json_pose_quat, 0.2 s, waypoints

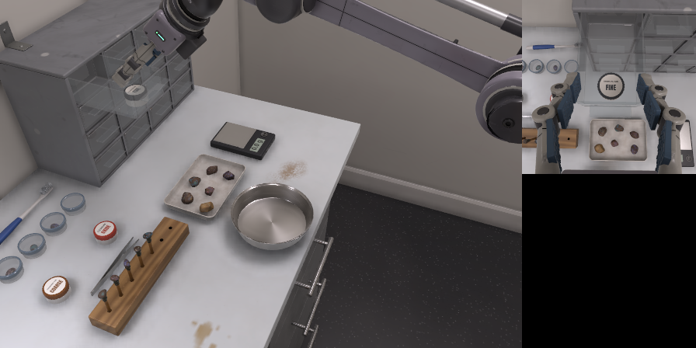R 826 -132 274, 70 1 -71, 0 -100 -1, 64. Camera 375 421 662, 28 -68 -68, -92 -38 0
{"arm": {"position": [0.826, -0.132, 0.274], "rotation": [0.005, -0.926, 0.002, -0.378], "gripper": 0.064}}

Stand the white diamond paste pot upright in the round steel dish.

{"arm": {"position": [0.828, -0.133, 0.272], "rotation": [0.002, -0.926, 0.001, -0.377], "gripper": 0.042}}
